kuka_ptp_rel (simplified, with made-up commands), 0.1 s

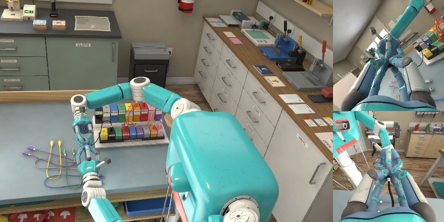R joints 37 74 -42 85 159 -78 40, 429 -304 224, -8 97 -22, 71 -9 -69, 7, tips 0 -7 123, 7 0 123, 0 13 123, -13 0 123. L joints 69 -2 -80 58 -134 -31 -68, 427 -280 219, 7 -97 25, -100 -8 0, 5, tips 0 11 122, 6 0 123, 0 -8 122, -15 0 123. Torso joints 510. Base. Camera 463 745 1123, -26 -78 -56, -96 24 12

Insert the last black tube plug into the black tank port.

R: PTP_REL {A1 -0.48, A2 -0.09, A3 1.18, A4 -0.33, A5 -0.61, A6 -0.66, A7 0.44}
R: GRIP(0.0)
R: SET_thumb({thumb_x 0.0, thumb_y 6.7, thumb_z -9.6})
R: SET_index({index_x -7.2, index_y 0.0, index_z -15.1})
R: SET_middle({middle_x 0.0, middle_y -7.6, middle_z -14.6})
R: SET_ring({ring_x 7.2, ring_y 0.0, ring_z -14.6})
L: PTP_REL {A1 -0.24, A2 0.00, A3 0.32, A4 0.32, A5 0.12, A6 0.45, A7 -0.52}
L: GRIP(5.7)
L: SET_thumb({thumb_x 0.0, thumb_y 2.1, thumb_z 0.6})
L: SET_index({index_x 2.6, index_y 0.0, index_z 1.0})
L: SET_middle({middle_x -0.5, middle_y -4.1, middle_z 1.6})
L: SET_ring({ring_x -4.1, ring_y 0.0, ring_z 1.5})
